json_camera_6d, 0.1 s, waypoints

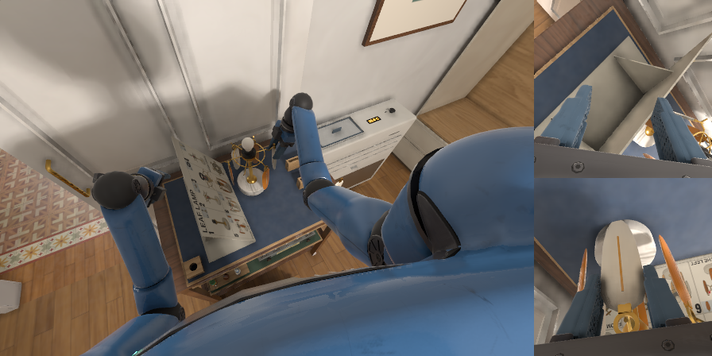R 30 -106 877, -38 62 69, 35 79 -51, 43. L -322 25 647, -13 1 99, 43 -90 6, 64. Base. Camera 1757, 0 -54 -84
{"right": {"position": [0.030, -0.106, 0.877], "rotation": [0.857, -0.051, 0.514, 0.352, 0.785, -0.509], "gripper": 0.043}, "left": {"position": [-0.322, 0.025, 0.647], "rotation": [-0.892, -0.438, -0.112, 0.433, -0.899, 0.061], "gripper": 0.064}, "base": [0.000, 0.000, 0.000]}

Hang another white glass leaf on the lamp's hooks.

{"right": {"position": [0.017, -0.096, 0.884], "rotation": [0.857, -0.052, 0.514, 0.352, 0.786, -0.508], "gripper": 0.031}, "left": {"position": [-0.322, 0.025, 0.647], "rotation": [-0.892, -0.438, -0.112, 0.433, -0.899, 0.066], "gripper": 0.064}, "base": [0.000, 0.000, 0.000]}
